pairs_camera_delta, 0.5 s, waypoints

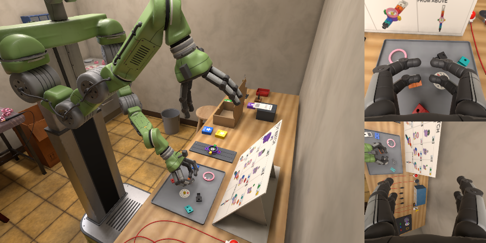R 79 -46 559, 47 79 39, 81 -21 -54, 126, tips 18 -74 147, 18 74 147, -18 74 147, -18 -74 147. L 46 253 896, 68 73 12, -43 52 -74, 16, tips 18 16 130, 18 -16 131, -18 -16 130, -18 16 130. Base. Camera 748, -5 -85 -53

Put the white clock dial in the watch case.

R: position x=+0 y=+0 z=+0 rotation rx=+0.2 ry=-0.7 rz=+0.0 | L: position x=-22 y=+32 z=-25 rotation rx=-2.0 ry=+0.6 rz=-1.1 grip=-1 thumb thumb_x=+0 thumb_y=+0 thumb_z=+0 index index_x=+0 index_y=-1 index_z=+0 middle middle_x=+0 middle_y=-1 middle_z=+1 ring ring_x=+0 ring_y=+1 ring_z=+0 | base forward=+0 left=+0 turn_left=+0.0
